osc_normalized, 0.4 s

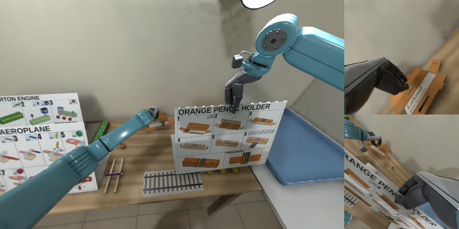R 494 -195 312, -40 -5 -92, 91 11 -40, 0, tips 16 39 124, 22 51 125, 4 52 125. L 705 133 59, 34 -1 -94, -94 3 -34, 2, tips 15 -38 124, 21 -56 126, 4 -56 125. Base. Head 3 41. Camera 161 4 569, 75 4 -66, 5 -100 0

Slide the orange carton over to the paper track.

[0.000, 0.000, 0.000, 0.000, 0.000, 0.000, 0.99, 0.000, 0.000, 0.000, 0.000, 0.000, 0.000, 0.000, 0.000, 0.000, -0.005, -0.001, -0.119, 0.000, 0.000, 0.000, 0.95, 0.000, 0.000, 0.000, 0.000, 0.000, 0.000, 0.000, 0.000, 0.000, 0.000, 0.000, 0.000, 0.000, 0.000]
